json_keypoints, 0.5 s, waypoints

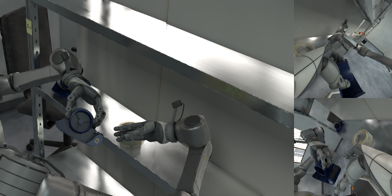R 538 -20 126, -89 44 -10, 43 78 -46, 104, tips 9 -10 133, 25 112 135, 7 113 135, -11 113 131. L 451 70 165, -67 -59 -45, -72 65 24, 65, tips 12 -10 134, 26 -91 135, 7 -92 135, -11 -94 131. Camera -201 -892 849, 61 64 -46, 74 -66 7
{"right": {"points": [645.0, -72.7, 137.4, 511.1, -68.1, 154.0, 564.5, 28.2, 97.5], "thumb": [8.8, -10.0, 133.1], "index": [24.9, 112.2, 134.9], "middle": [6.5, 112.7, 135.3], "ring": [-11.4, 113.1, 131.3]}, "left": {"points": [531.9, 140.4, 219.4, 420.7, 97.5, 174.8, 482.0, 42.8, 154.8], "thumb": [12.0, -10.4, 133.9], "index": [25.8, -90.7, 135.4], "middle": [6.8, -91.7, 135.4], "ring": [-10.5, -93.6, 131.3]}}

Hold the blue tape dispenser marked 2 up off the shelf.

{"right": {"points": [614.1, -55.2, 131.5, 481.7, -48.0, 144.6, 532.8, 44.0, 95.4], "thumb": [9.8, -5.0, 134.1], "index": [24.9, 107.2, 135.9], "middle": [6.5, 107.7, 135.3], "ring": [-11.4, 108.1, 131.3]}, "left": {"points": [532.1, 140.9, 219.4, 426.4, 93.0, 173.1, 477.2, 47.9, 156.6], "thumb": [17.0, -66.4, 114.9], "index": [23.1, -56.3, 127.5], "middle": [6.3, -71.3, 130.3], "ring": [-11.0, -86.6, 131.1]}}
